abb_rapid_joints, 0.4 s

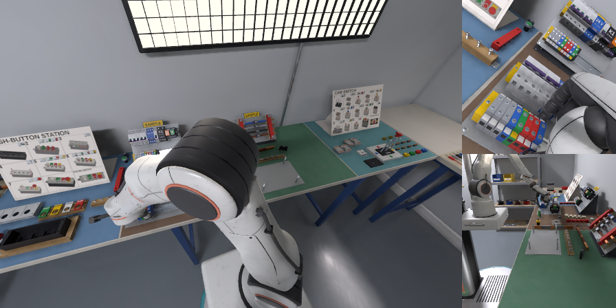R joints -51 17 123 -73 38 98, 468 359 888, 0 2 -100, 100 -6 0, 30, tips 21 32 176, 21 103 178, 10 64 89, -14 61 80, -32 59 73. Torso joints 518. Base. Head -19 45. Camera 17 131 1588, 67 -23 -71, -32 -95 0
MoveAbsJ [-51.3,16.9,122.5,-72.6,38.3,97.7], vmax, fine, tool0;
g_MoveTo 30.3;
Set_thumb [21.5,31.9,176.5];
Set_index [20.9,102.8,177.5];
Set_middle [9.5,64.2,88.9];
Set_ring [-14.5,61.4,79.8];
Set_little [-31.7,59.4,72.7];
Set_torso [518.4];
Set_base [0.0,0.0,0.0];
Set_head [-18.9,44.9];

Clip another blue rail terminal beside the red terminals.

MoveAbsJ [-51.3,18.2,122.5,-74.0,37.7,99.6], vmax, fine, tool0;
g_MoveTo 15.2;
Set_thumb [26.3,79.0,160.5];
Set_index [27.9,57.8,162.6];
Set_middle [9.5,64.2,89.9];
Set_ring [-14.6,61.7,79.2];
Set_little [-31.2,59.4,72.9];
Set_base [-0.1,0.0,0.0];
Set_head [-18.7,44.9];
